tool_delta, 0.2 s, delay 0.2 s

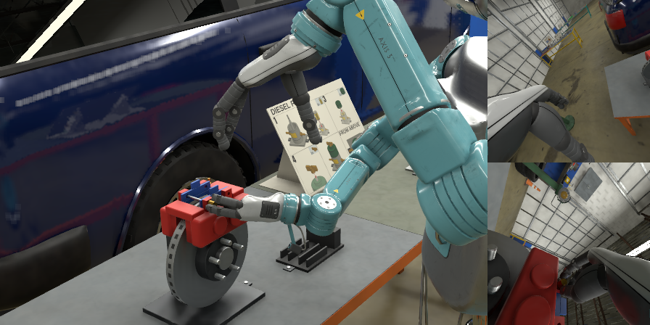R -82 633 1387, -83 1 56, -52 -39 -76, 2, tips 13 39 124, 26 64 127, 4 49 123. L 20 315 895, 0 100 0, 100 0 -7, 96, tips 15 12 123, 21 -106 124, 4 -106 125. Base. Camera 923, -2 36 93, 100 4 0

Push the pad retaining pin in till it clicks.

R500500500500500500522t502488500i498507499m501515502 B500500500
